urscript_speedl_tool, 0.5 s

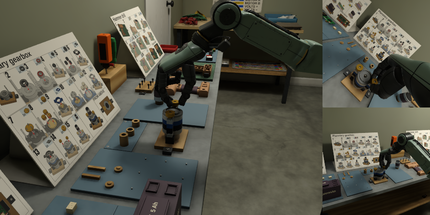R 39 332 779, 0 100 0, -100 0 5, 14, tips 20 38 148, 31 72 150, 8 71 149, -13 49 75. Camera 437, 0 42 91, 100 0 0

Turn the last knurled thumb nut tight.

speedl(in_tool([0.003, 0.001, 0.001, 0.00, 0.01, 1.06]), a=5)
rq_move(255)
set_thumb([-0.001, -0.013, 0.007])
set_index([0.002, 0.008, 0.003])
set_middle([0.001, 0.007, 0.004])
set_ring([0.000, 0.003, -0.011])
